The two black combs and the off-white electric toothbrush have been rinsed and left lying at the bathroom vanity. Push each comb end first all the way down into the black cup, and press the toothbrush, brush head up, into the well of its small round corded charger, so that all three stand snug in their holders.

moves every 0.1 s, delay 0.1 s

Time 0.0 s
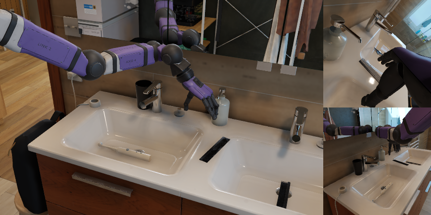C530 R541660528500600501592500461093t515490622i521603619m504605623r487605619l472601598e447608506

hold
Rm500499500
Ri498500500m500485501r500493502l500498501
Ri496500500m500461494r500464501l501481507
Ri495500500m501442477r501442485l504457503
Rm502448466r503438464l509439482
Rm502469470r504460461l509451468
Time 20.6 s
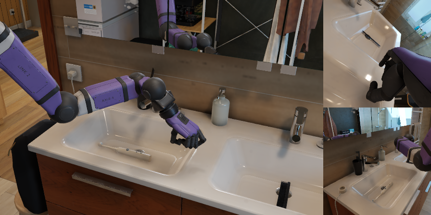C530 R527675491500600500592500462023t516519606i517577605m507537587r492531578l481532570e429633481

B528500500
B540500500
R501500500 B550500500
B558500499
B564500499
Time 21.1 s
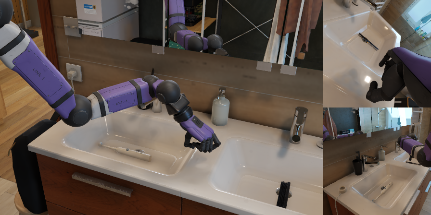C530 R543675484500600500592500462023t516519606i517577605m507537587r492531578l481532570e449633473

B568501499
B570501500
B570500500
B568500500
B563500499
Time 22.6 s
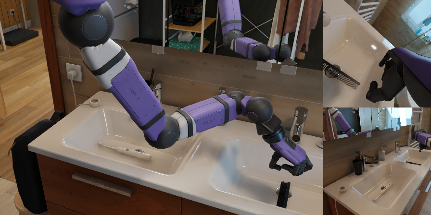C530 R602675459500600500592500461023t516519606i517577605m507537587r492531578l481532570e505633449

R502507500499500500500
R505516501498501500500
R509530502497502500500
R511540505497502499500
R509548508
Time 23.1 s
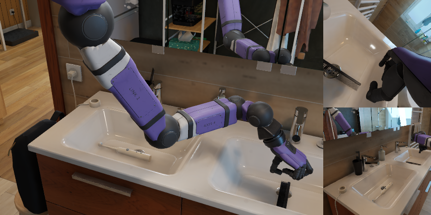C530 R605682459500600498592499460023t516519606i517577605m507537587r492531578l481532570e505633450

R505551511
R501550512502500500500
R498547512504500500500
R497540509504500500500
R497531505
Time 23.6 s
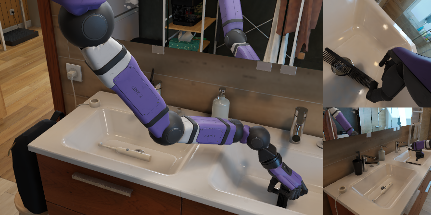C530 R607709465500600498591499459023t516519606i517577605m507537587r492531578l481532570e509630451

R499521502
R499515501
R500509500
R500505500
hold
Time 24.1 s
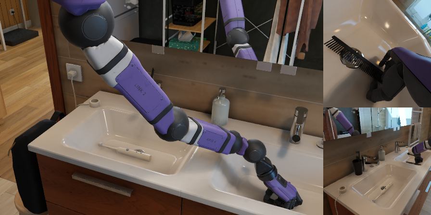C530 R606717466500600500591500459023t516519606i517577605m507537587r492531578l481532570e512628452

Ri499500500
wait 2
Rt501499500
hold
R499501499
Rt501503499i500496500
Rt501504498i501495500
hold
Rt500504499i500495500
Rt500505500i500495500
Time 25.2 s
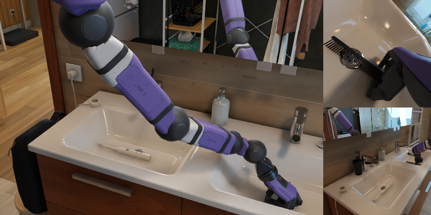C530 R606717465500600500591500459017t517523604i517573605m507537587r492531578l481532570e512629452

hold
Ri501496500
Ri500496500
Rt500499500i500499500r500500499l501500500
Rt500502499i500497499m500499497r500499497l501500498
Rm500498496r500499496l501499497
R500499500t501504498i501496499m500498496r500499496l501499496
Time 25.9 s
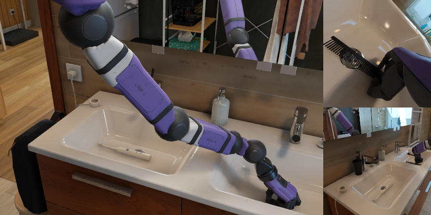C530 R606717465500600500591500459011t517526604i518568605m507536585r492531577l482532569e512629452

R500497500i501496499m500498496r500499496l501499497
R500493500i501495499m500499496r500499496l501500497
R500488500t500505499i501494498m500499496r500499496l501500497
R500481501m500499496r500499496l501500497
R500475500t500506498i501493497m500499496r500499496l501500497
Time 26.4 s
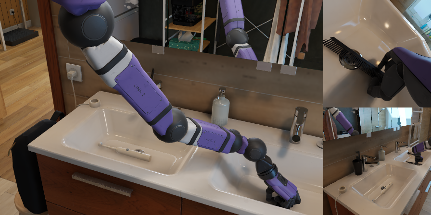C530 R606714465500600500591500459008t518527604i518567605m507534579r492530572l483531564e509630451

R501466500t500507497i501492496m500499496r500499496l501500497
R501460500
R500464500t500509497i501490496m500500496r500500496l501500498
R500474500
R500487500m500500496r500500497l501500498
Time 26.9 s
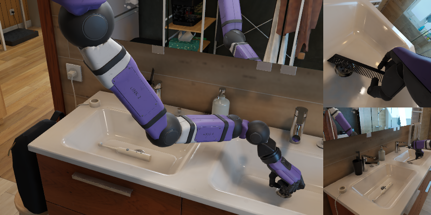C530 R606698465500600500591500459007t518527605i518567605m507533574r492529568l483531560e506632450

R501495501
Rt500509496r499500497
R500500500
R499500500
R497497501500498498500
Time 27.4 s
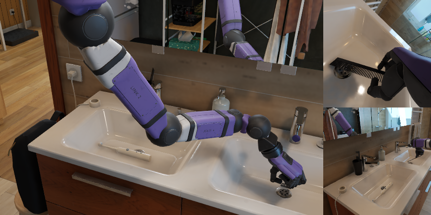C530 R606695465500600500591500459007t518527605i518567605m507533570r492528565l483531557e506632451

R493492503500497496500
R486484506500495493500
R480476511499492490500
R473470515498489487500
R470465518497488485500
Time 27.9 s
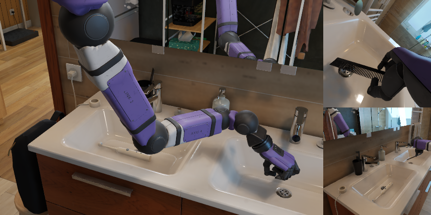C530 R599685470514599499594486470007t518527605i518567605m507533570r492528565l483531557e493639447

R468461520497487485500
R467460523496486485500
R465460524495486486500
R464460525495486486500
R464460526495486486500
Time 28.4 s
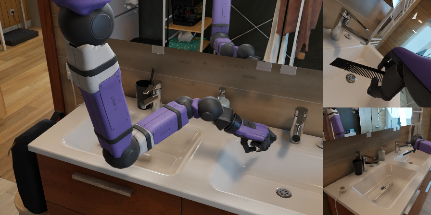C530 R582664481539592499592461495007t518527605i518567605m507533570r492528565l483531557e475643438

R463462526494486486500
R463463527494486486500
R463464526494486487500
R462465526493486487500
R461466527493486487500
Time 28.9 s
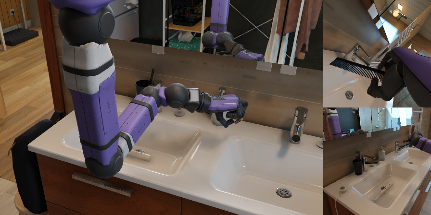C530 R563645494560580502578441521007t518527605i518567605m507533570r492528565l483531557e466644431

R459469527492486487500
R459470527492486487500
R458472527492487486500
R458474528492487486500
R457477529491488487500
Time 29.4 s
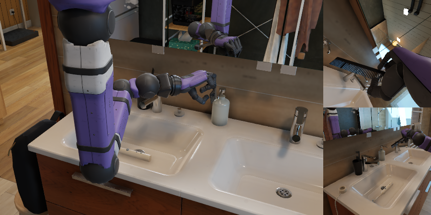C530 R542629508577564508554430547007t518527605i518567605m507533570r492528565l483531557e465644426

R456480528491488487500
R454482529491488486500
R453485528490489486500
R452486530490490486500
R451488530490490486500
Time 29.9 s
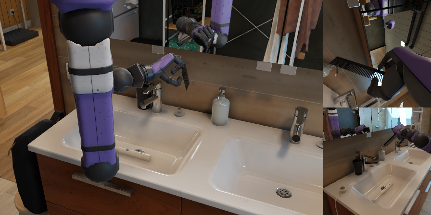C530 R519619523588545515525430567007t518527605i518567605m507533570r492528565l483531557e465644429

R451492529490490486500
R450494529490491486500
R450496530489491486500
R451497532489492486500
R453500532488492486500
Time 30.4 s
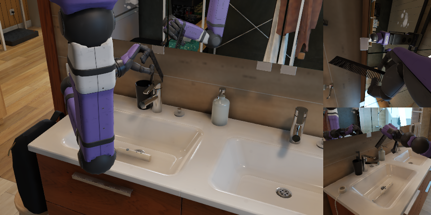C530 R493616539594525522497442581007t518527605i518567605m507533570r492528565l483531557e461644437

R453502534488492485500
R455505535488493486500
R459508537487494486500
R464510539486494487500
R469514541485494487500
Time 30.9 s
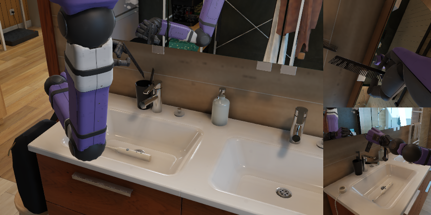C530 R471618557595507530474465590007t518527605i518567605m507533570r492528565l483531557e452641449

R477517543485495488500
R485520543484496489500
R492520540485497492500
R497519535486497494500
R501515525490498496500t499509496i502490495
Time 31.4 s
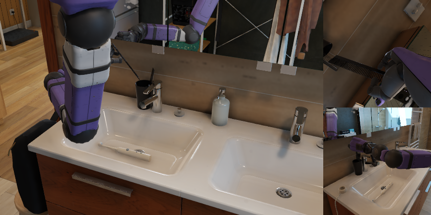C530 R463627578594498535465495594007t518527605i518567605m507533570r492528565l483531557e446636463

R502510516493499497500
R501505507
hold
hold
R500500500
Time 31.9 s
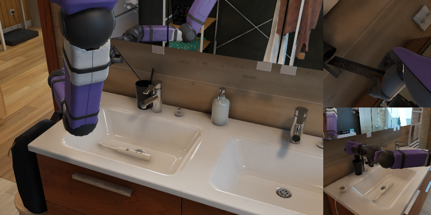C530 R464629582593498536464502593007t517527605i518567605m507533570r492528565l483531557e446634466

R500501500
R502506501
R504511501
R508517503499500502500
R512519504498500505500
R516516506495500511500
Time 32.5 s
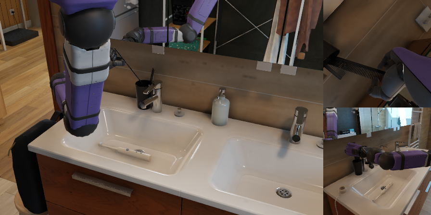C530 R466635583593500536464502593007t517527605i518567605m507533570r492528565l483531557e447635466

R517511507494499516500
R518507508493500518500
R519509507492500518500
R517514507493500518500
R516521505494500517500
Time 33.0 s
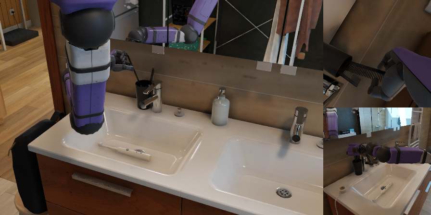C530 R474641587590526535463503593007t517527605i518567605m507533570r492528565l483531557e450634468

R512525504495500513500
R509525503496500510500
R504521502
R502515501499500503500
R500509500
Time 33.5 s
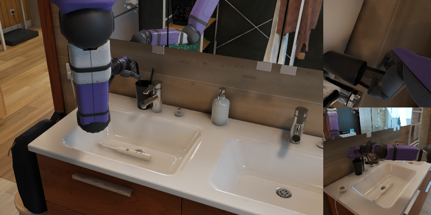C530 R480654589582547532463502593007t517527605i518567605m507533570r492528565l483531557e455634470

R500505500
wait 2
R500500500
hold
Rt500507497i501492496l501500500
Rt500502499i500497499r500500499l501500500
